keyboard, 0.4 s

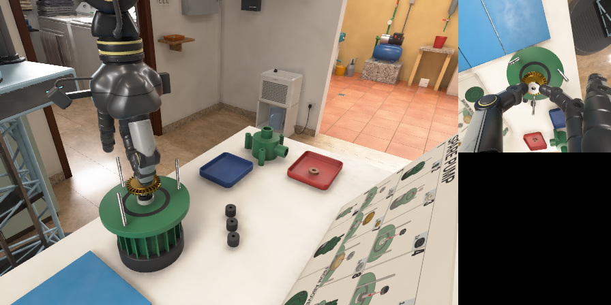R -144 272 407, 2 100 -4, -53 4 85, 19, tips 0 -24 176, 30 108 171, 0 18 176, -30 94 176. Base. Camera 467, 2 51 86, 100 -3 0

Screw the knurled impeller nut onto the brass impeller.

> f5 e1 x15 thumb 0 2 0 middle 0 -3 -1
